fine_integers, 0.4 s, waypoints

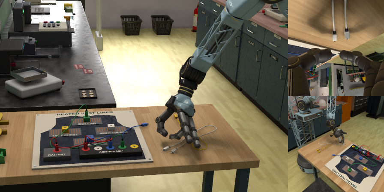R 739 34 916, 43 36 -83, -53 84 9, 15, tips 0 -21 158, 30 123 159, 0 18 160, -30 125 157. Base. Camera 1180 1562 1701, -20 -91 -36, -98 20 4
73870,3382,91631,-6850,24874,3320,1539,0,-2077,15753,3034,12286,15870,0,1792,16001,-3034,12469,15705,0,0,0

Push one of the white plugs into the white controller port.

73402,3009,90536,-7508,24733,3510,1831,0,-2139,15810,3034,12535,15627,0,1992,16001,-3034,12491,15695,2,0,-1
